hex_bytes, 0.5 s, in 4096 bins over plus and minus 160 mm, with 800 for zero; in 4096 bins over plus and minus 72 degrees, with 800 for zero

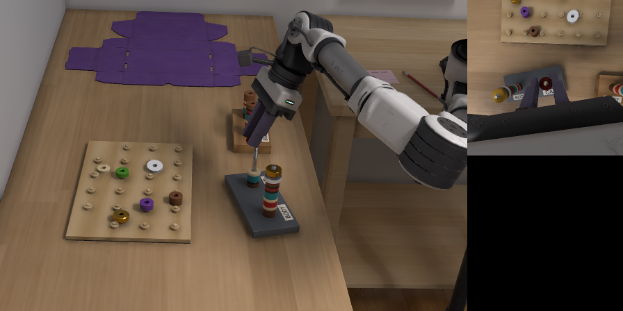R 80 735 1268, -40 91 -12, -30 0 95, 25. Base. Camera 866, 3 52 85, 100 -6 0

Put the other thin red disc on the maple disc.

7458018F8800800800D40800800800
